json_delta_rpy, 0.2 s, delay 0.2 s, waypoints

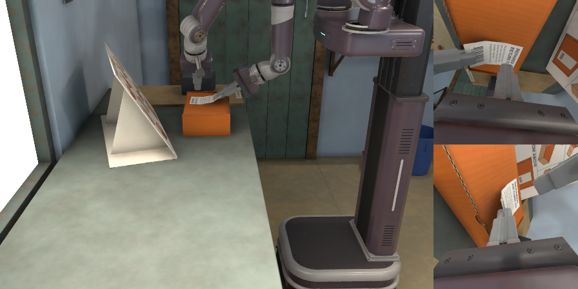R 475 45 99, 86 -10 -50, 50 -4 86, 0. L 552 71 141, -1 -46 -89, 100 -1 -1, 0. Base. Camera 496 1470 574, 0 -91 -42, -100 1 -1

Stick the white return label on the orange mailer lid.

{"right": {"position": {"x": -0.1, "y": 0.2, "z": 0.0}, "rotation": {"roll": -0.2, "pitch": -0.3, "yaw": 0.3}}, "left": {"position": {"x": -1.1, "y": -7.9, "z": -7.0}, "rotation": {"roll": 0.2, "pitch": -0.3, "yaw": 0.1}}, "base": {"forward": 0.2, "left": 0.0, "turn_left": 0.0}}
